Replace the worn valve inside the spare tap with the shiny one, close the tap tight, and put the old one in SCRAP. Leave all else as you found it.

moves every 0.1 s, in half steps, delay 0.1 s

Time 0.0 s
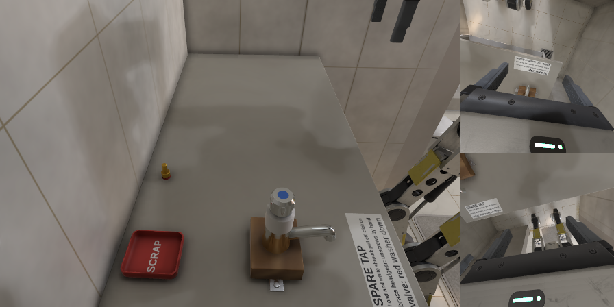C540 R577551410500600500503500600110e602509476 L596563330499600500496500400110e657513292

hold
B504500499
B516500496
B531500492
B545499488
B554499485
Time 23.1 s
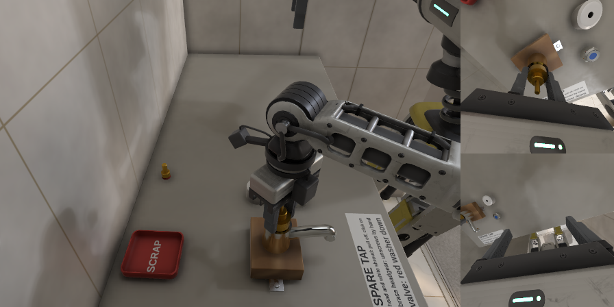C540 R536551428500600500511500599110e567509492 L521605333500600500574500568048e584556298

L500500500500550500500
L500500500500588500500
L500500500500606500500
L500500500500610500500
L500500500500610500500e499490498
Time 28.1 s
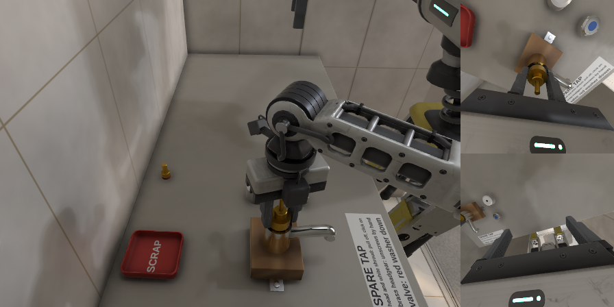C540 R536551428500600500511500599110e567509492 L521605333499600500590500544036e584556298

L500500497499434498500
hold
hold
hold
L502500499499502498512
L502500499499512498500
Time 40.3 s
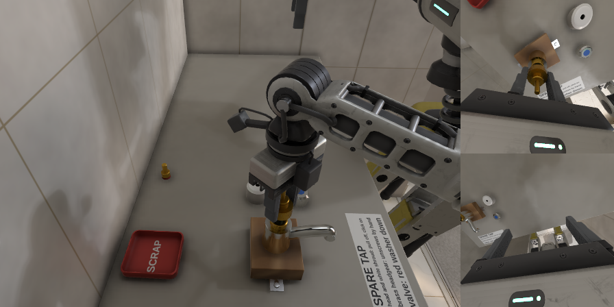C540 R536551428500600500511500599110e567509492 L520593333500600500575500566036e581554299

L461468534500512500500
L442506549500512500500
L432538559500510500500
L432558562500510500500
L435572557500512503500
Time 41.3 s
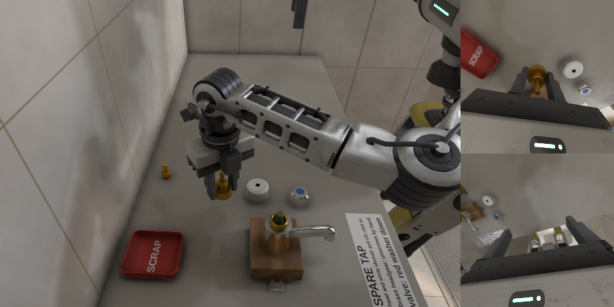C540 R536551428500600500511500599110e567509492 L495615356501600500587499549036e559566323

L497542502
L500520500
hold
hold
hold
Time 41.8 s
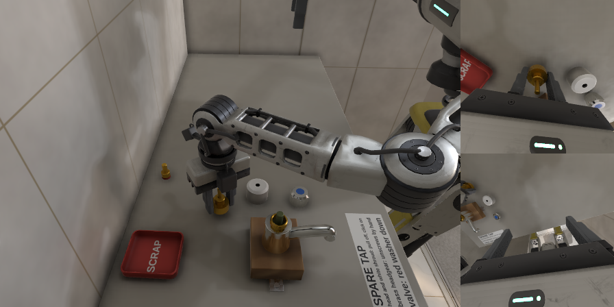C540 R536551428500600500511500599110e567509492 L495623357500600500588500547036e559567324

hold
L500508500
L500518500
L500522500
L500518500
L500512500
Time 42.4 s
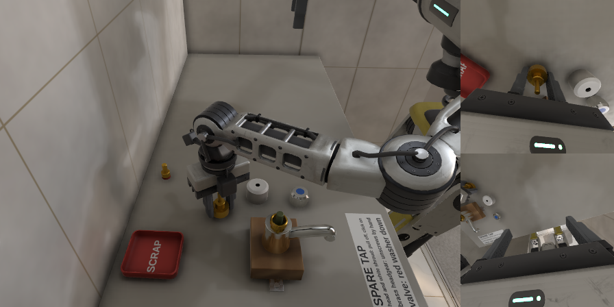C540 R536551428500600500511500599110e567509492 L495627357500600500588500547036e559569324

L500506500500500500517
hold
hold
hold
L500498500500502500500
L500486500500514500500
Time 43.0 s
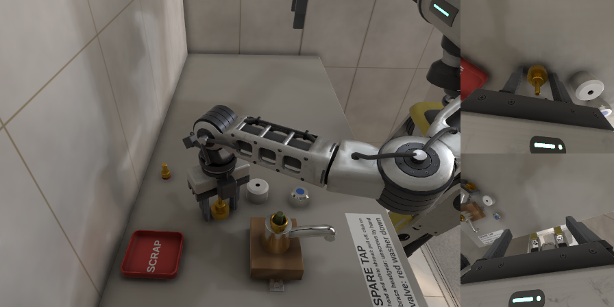C540 R536551428500600500511500599110e567509492 L495628357500600500588500547053e559569324

L500472500500528500500
L502454499500534500500
L505440496500536500500
L516434485503536500500
L530434471502534499479
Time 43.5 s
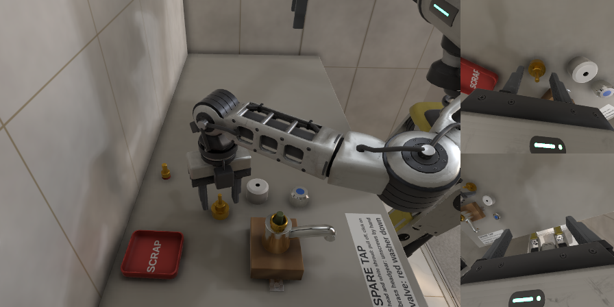C540 R536551428500600500511500599110e567509492 L495617356500600500598500522053e560564321

L543438461500534500500
L551444455500534500500e542468444
L555450451500534500500
L558454451500536500500
L557460452502536499500
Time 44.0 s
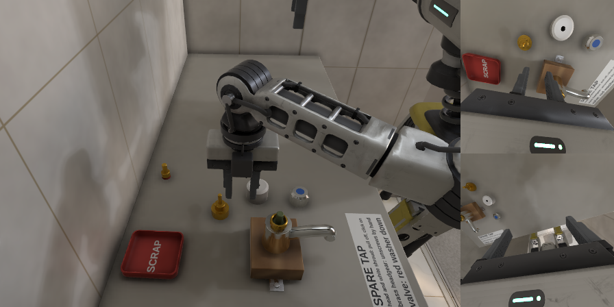C540 R536551428500600500511500599110e567509492 L508601344499600500599501489032e571557306

L552468453500534497500
L544482460499534498500
L536498469500534500500
L523518481502534499500
L511532491502532499500
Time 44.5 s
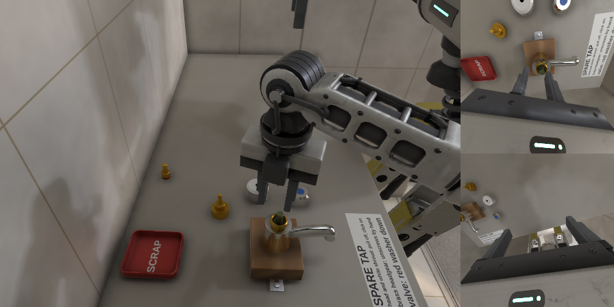C540 R536551428500600500511500599110e567509492 L520596334499600500591501458032e583553298

L503532498500520500500
L500524497500506500489
L502516499499500498500
L500508500
L498502501
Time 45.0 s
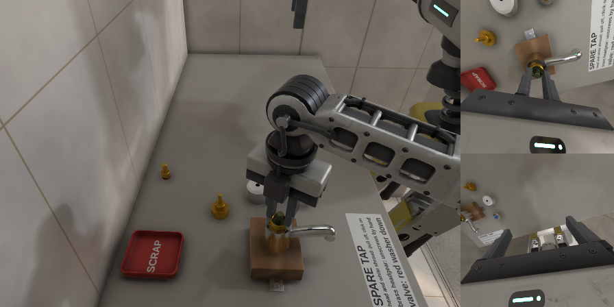C540 R536551428500600500511500599110e567509492 L521603333500600500585500447021e583554298

hold
L500500500501500502479
hold
L500500500500500500500
hold
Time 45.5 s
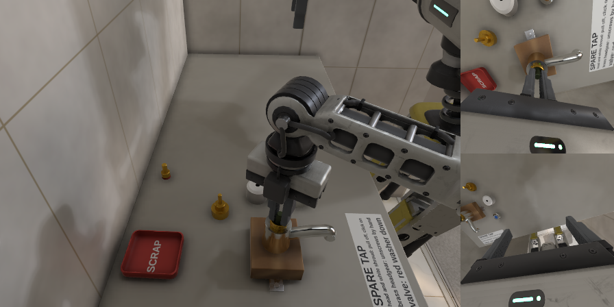C540 R536551428500600500511500599110e567509492 L521603333500600501585500447010e584554298

hold
hold
L500482500
L500462500
L498442501
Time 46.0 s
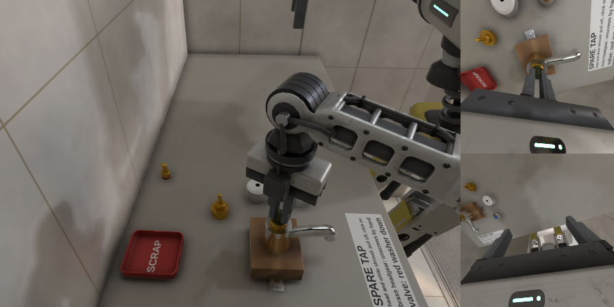C540 R536551428500600500511500599110e567509492 L521599333500600500585500447010e583554298

L495432507
L483444521
L470466539
L452494559
L442516574e428508554
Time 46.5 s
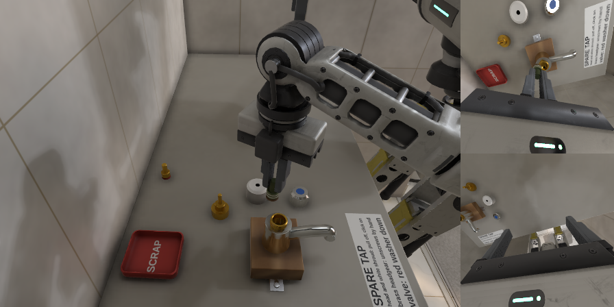C540 R536551428500600500511500599110e567509492 L515588341500600501585500447010e573553304

L437534581
L437540581
L440546579
L440550576
L444556570
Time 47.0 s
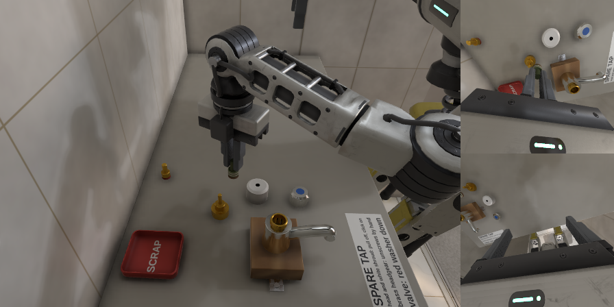C540 R536551428500600500511500599110e567509492 L498599363501600500585500447010e556558323

L448562567
L458566554
L470564539
L482552519
L492536509
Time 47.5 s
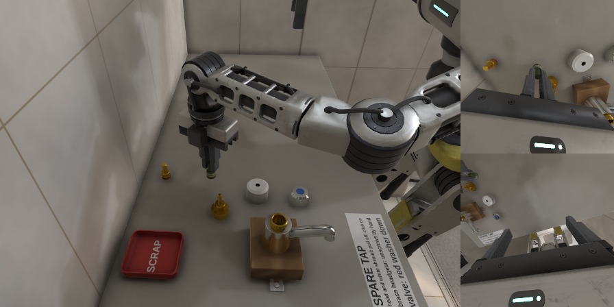C540 R536551428500600500511500599110e567509492 L489615375500600500585500447010e550563338

L498520501
L500506500
hold
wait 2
L500510500
L500520500
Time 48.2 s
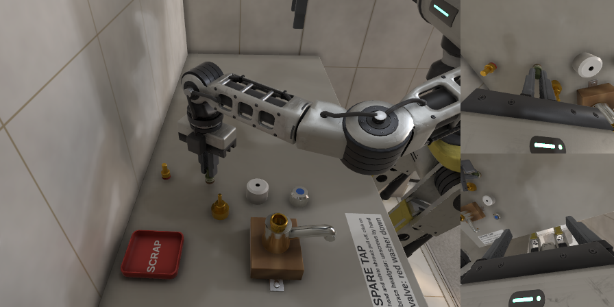C540 R536551428500600500511500599110e567509492 L488617376500600500585500447010e550565338

L500522500
L500518500
L500512500
L500506500500500500517
hold
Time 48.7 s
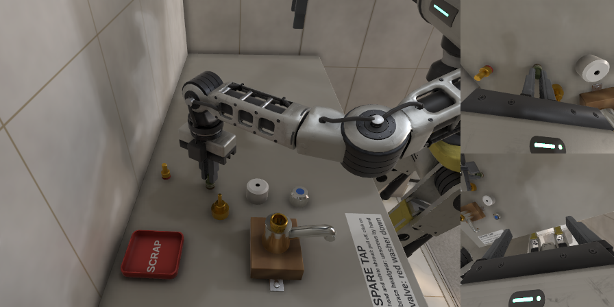C540 R536551428500600500511500599110e567509492 L488622376500600500585500447013e551566339

hold
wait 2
L500494500
L500486500498502501505
L500474500492512506500e497482492
L497468500483522511500
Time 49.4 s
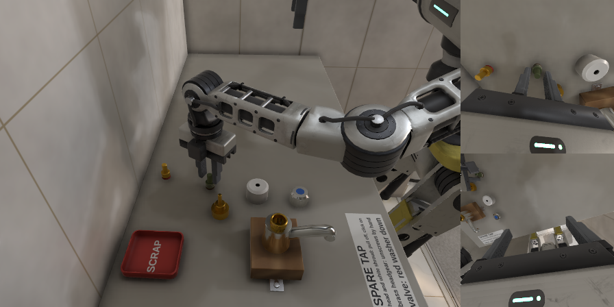C540 R536551428500600500511500599110e567509492 L488620376499600499584500446032e550565338

L488468502480526513500
L480474503481526515500
L468480508482526517500
L457484511484526518500
L447492514484526518500
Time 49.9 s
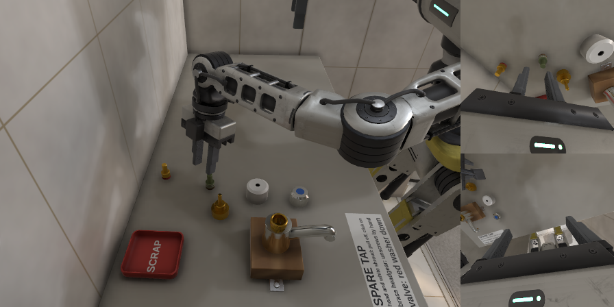C540 R536551428500600500511500599110e567509492 L483613377483597485569500427032e548560341

L442496513484526518500
L443502515487526518500
L446504515488528520500
L452504513489528522500
L457504511489526522500
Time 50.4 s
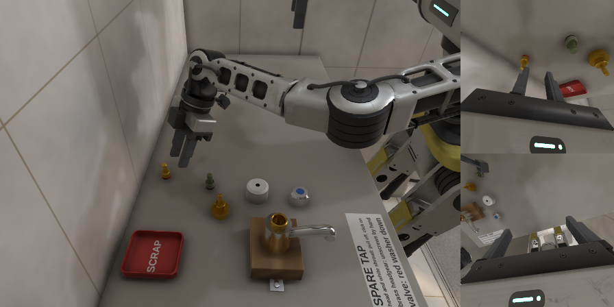C540 R536551428500600500511500599110e567509492 L468612381462590479548500413032e546560349

L465504510490526523500
L471504508492524522500e504502486
L480502503496516514500
L487500503
L494502502
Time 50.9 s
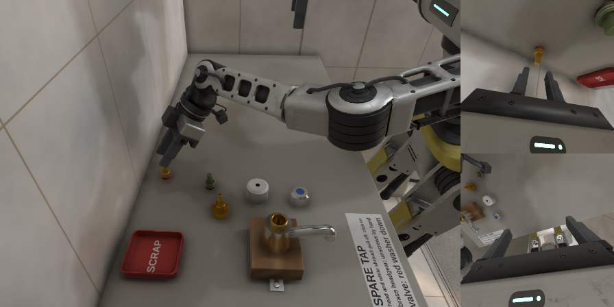C540 R536551428500600500511500599110e567509492 L460613383444581482531500405032e546561348

hold
hold
hold
hold
L500514500500500500497
L500528500500500500497
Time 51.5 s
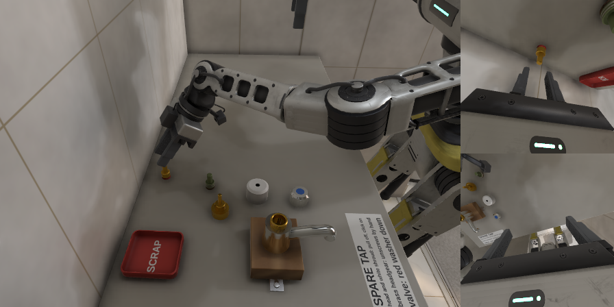C540 R536551428500600500511500599110e567509492 L460613383444581482531500405032e546561348

L500532500
L499526498500500500492
L499518498
L500508500
hold
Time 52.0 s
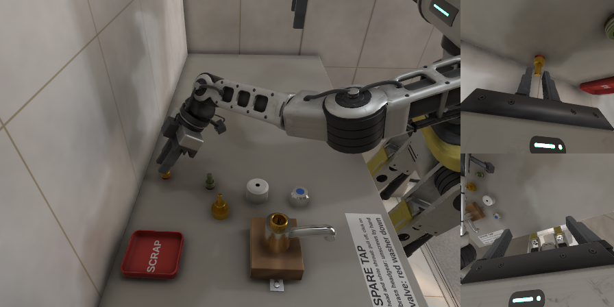C540 R536551428500600500511500599110e567509492 L459620383444581482531500405021e547564350

L500500500500500500479
hold
hold
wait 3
L502482499500498500500
L506464495500496500500
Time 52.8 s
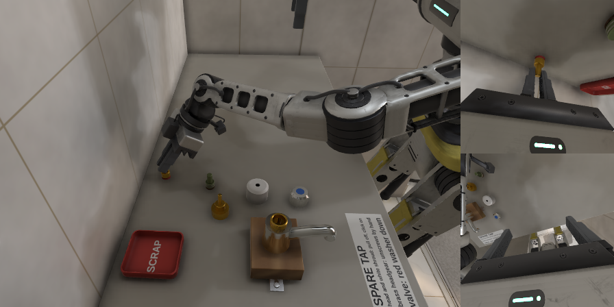C540 R536551428500600500511500599110e567509492 L460620383444581482531500405010e547564349

L522446480500494500500
L543442464500494500500
L560444450500494500500e522472416
L569454442500494500500
L574462439499494498500
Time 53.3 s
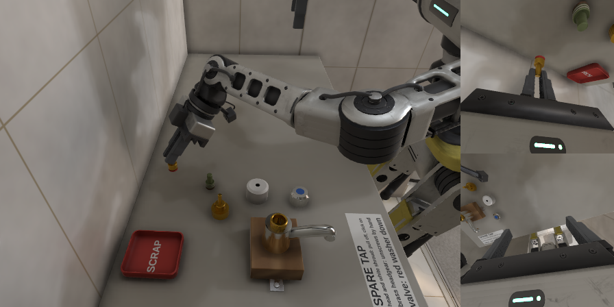C540 R536551428500600500511500599110e567509492 L470606375445581479536501407010e551558332

L575464437499494498500
L577464436
L577466436500494500500
L577466436e559474430
L575466437499494498500
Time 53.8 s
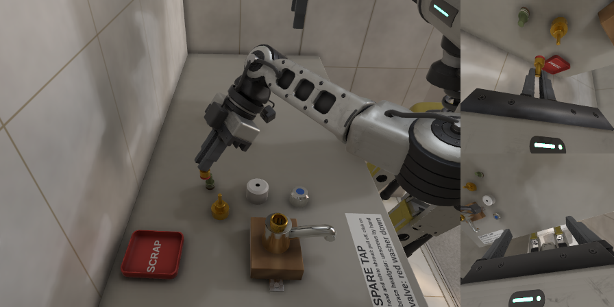C540 R536551428500600500511500599110e567510492 L490597358445581477540501408010e565553311

L575466437500494497500
L575466437502494499500
L576468435500494500500
L574474439499494498500
L565488446499494498500
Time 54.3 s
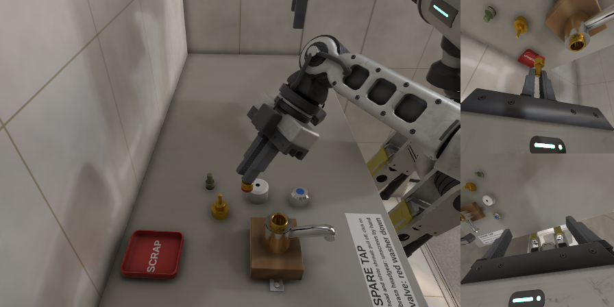C540 R536551428500600500511500599110e567510492 L510588340447581474544500410010e585548297

L552504456
L533518474500496500500
L516522488
L505516496
hold
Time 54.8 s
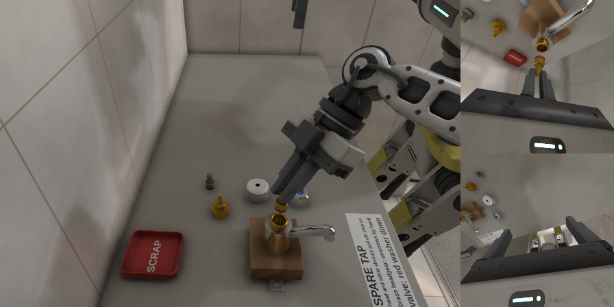C540 R536551428500600500511500599110e567510492 L519590332448581472547500412010e594547293

hold
hold
L500516500
L500532500
L500540500
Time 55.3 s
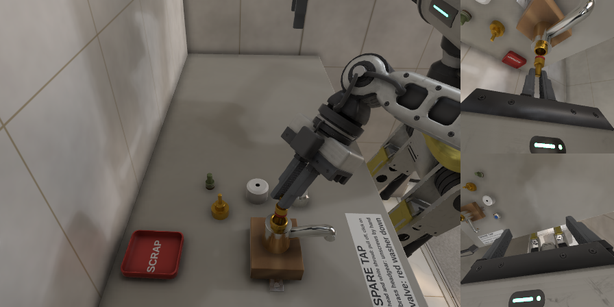C540 R536551428500600500511500599110e567510492 L519594332448581472547500412010e594548293

L500538500
L500534500
L500528500
L501516502
L501506502
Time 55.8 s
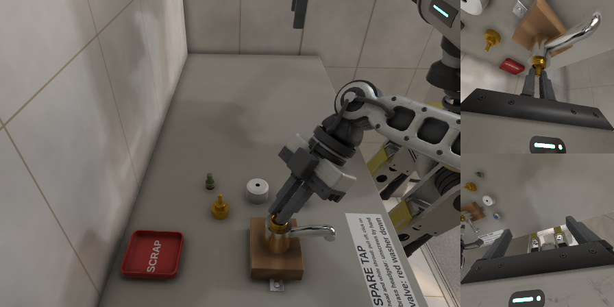C540 R536551428500600500511500599110e567510492 L519602332448581472547500412010e594549293

hold
hold
L502500499502500499517
hold
L500500500
hold
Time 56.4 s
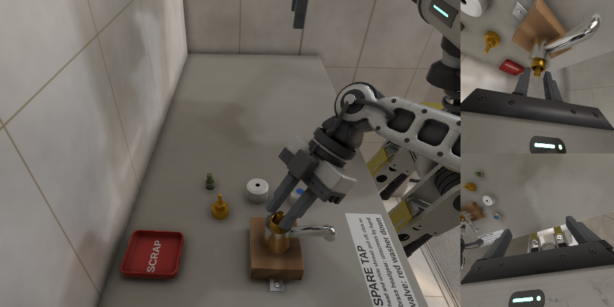C540 R536551428500600500511500599110e567510492 L519602332448581473547500412027e594549293

L500498500
L500492500
L500482500499498498531
L498474501504488492500
L497468502510478487500
L491472507512472483500
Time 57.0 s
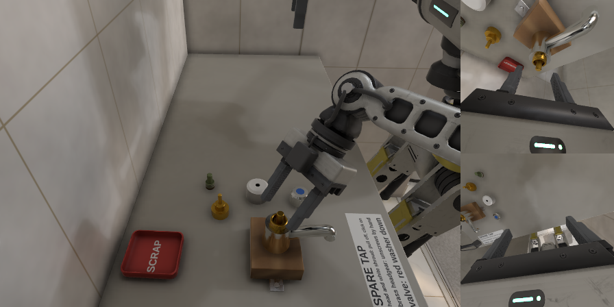C540 R536551428500600500511500599110e567510492 L519597333455585471555500416058e591549294

L482480517512472483500e442498526
L471490528513472484500e434496532
L465500536513470484500e432502536
L458510541514470486500e428514547
L454516545516472488500e435512547
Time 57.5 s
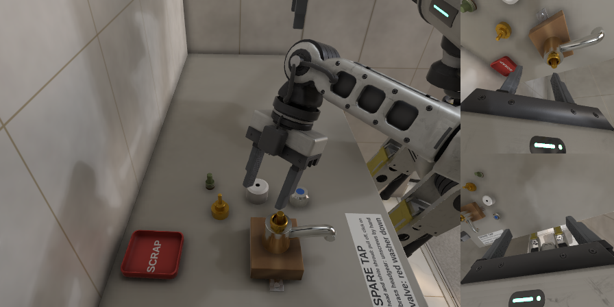C540 R536551428500600500511500599110e567509492 L511595340476593473575500434058e574550303

L454520545516472488500e440514550
L454522542517472489500e447514550
L456528540518470491500
L459532538518470491500
L465532533519472492500
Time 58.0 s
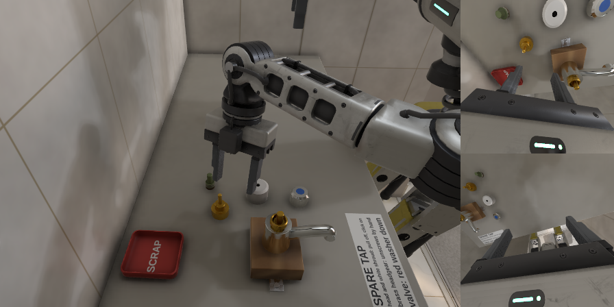C540 R536551428500600500511500599110e567509492 L499602352493599484590499457058e560554317

L473532527521472494500
L479530519519472495500
L487528513518474496500
L493522508512484498500
L497514502504494499500
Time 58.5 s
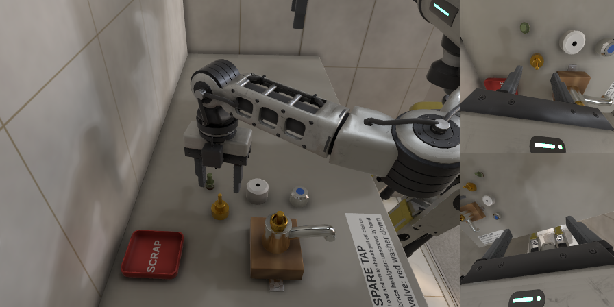C540 R536551428500600500511500599110e567509492 L495609357500600500598500479058e557558322

L498508501
hold
hold
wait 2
L502520499500500500497
L502542496
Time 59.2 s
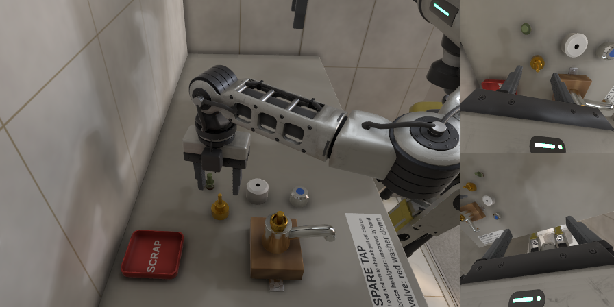C540 R536551428500600500511500599110e567509492 L494611357500600500598500479058e557559322

L502562496
L500568500
L501558502
L500540500501500502492
L499520498
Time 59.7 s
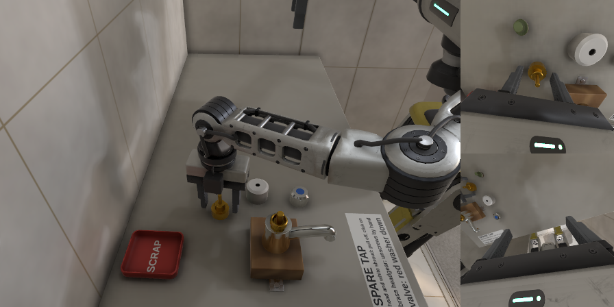C540 R536551428500600500511500599110e567509492 L495626357501600500598499479047e558565323

L500508500
hold
hold
L500500500498500501460
L500500500500500500460
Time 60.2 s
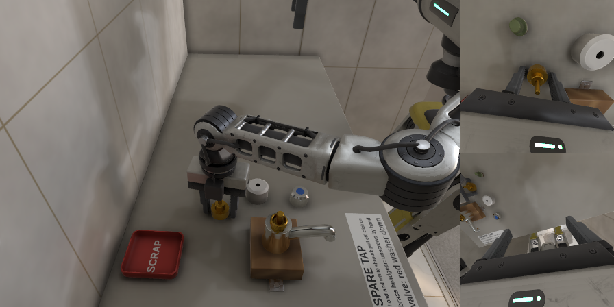C540 R536551428500600500511500599110e567509492 L495628357500600500598500479036e559566323

L500500500500500500490
L500500500500500500490
L500500500500500500490
hold
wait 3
L500482500499484498500e498486497
